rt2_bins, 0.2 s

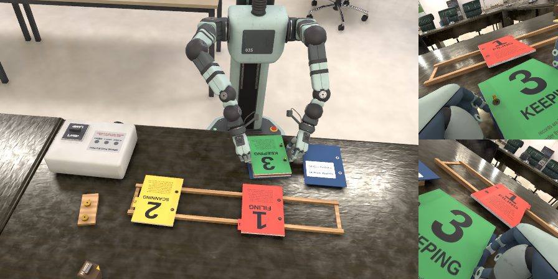R 656 -61 29, -4 34 -94, 100 2 -4, 7, tips 10 26 104, 12 55 106, 5 37 61, -9 34 55. L 634 95 27, 1 -52 -85, -100 -7 3, 30, tips 8 -11 104, 11 -69 105, 5 -37 61, -8 -34 54. Base. Camera 1692 -226 1170, -71 0 -71, 0 100 0

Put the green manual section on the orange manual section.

0 128 128 126 128 128 128 241 128 128 128 128 128 128 128 128 128 128 128 128 128 128 126 128 128 128 170 128 128 128 128 128 128 128 128 128 128 128 128 128 128 128
